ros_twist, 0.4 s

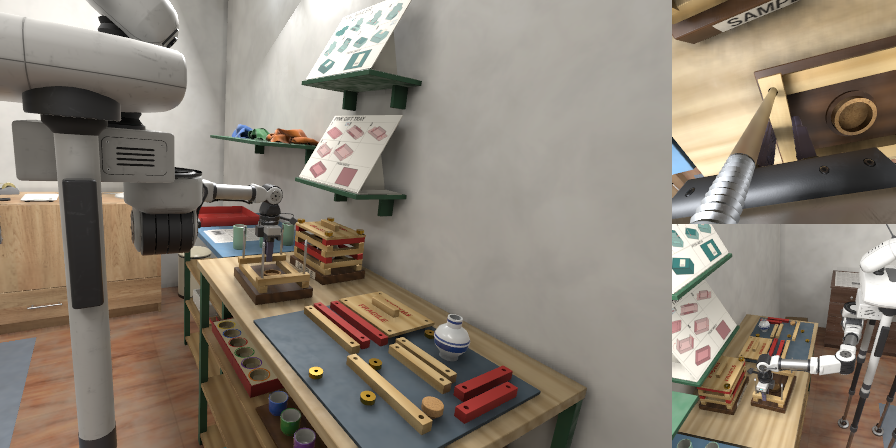R 644 419 72, 1 0 -100, -8 -100 0, 23. Base. Camera 116 -753 490, 55 80 -21, 83 -55 9

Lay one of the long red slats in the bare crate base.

twist: {linear: {x: 0.000, y: 0.000, z: 0.000}, angular: {x: 0.00, y: 0.00, z: 0.00}}
gripper: {position: 0.034}
cmd_vel: {linear: {x: 0.000, y: 0.000}, angular: {z: 0.000}}
